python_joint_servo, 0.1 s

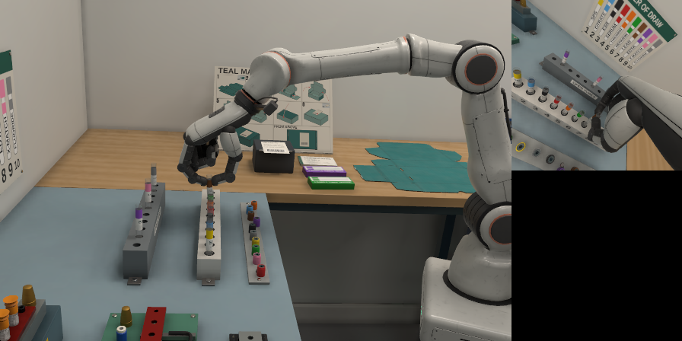R joints -15 13 87 -7 50 -24, 685 209 102, 0 -1 -100, 92 39 -1, 0, tips 24 51 154, 26 80 156, 9 64 89, -14 60 80, -31 59 72. Torso joints 337. Camera 268 1184 514, 29 -90 -33, -95 -32 6
arm.servo_j([-0.268, 0.231, 1.526, -0.128, 0.878, -0.419])
arm.gripper.move(0.000)
arm.move_thumb(0.024, 0.051, 0.154)
arm.move_index(0.026, 0.080, 0.156)
arm.move_middle(0.009, 0.064, 0.089)
arm.move_ring(-0.014, 0.060, 0.080)
arm.move_little(-0.031, 0.059, 0.072)
torso.move(0.337)

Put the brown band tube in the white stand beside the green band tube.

arm.servo_j([-0.262, 0.191, 1.602, -0.070, 0.781, -0.418])
arm.move_thumb(0.025, 0.058, 0.151)
arm.move_index(0.027, 0.073, 0.153)
arm.move_ring(-0.014, 0.060, 0.079)
arm.move_little(-0.030, 0.058, 0.072)
